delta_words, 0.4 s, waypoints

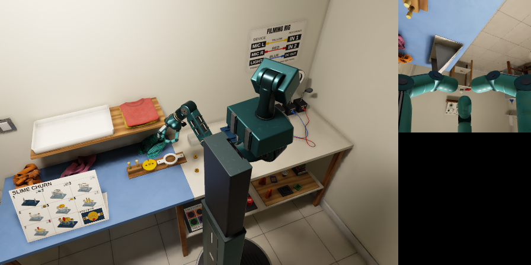R -219 1024 1051, -53 74 -40, 32 -26 -91, 21, tips 0 -19 137, 16 9 136, -16 10 136. Base. Camera 2196, -2 68 74, 100 2 0

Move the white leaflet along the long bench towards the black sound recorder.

R right 4 up 1 away 2 tipaway 0 open 1t500500501i500500500m500500500 B482500502
